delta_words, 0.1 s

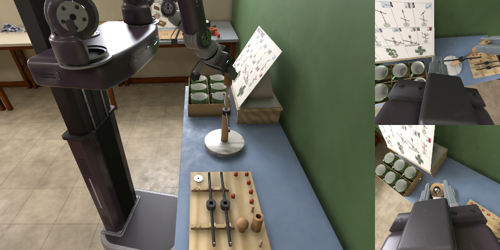R 137 355 802, 52 72 46, 65 1 -76, 31. L 84 316 990, 73 63 -25, -32 0 -95, 4. Base. Camera 686, -2 58 81, 100 4 0

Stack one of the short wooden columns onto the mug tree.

R down 52 tipaway 0 close 13 L right 0 open 3 B500500500
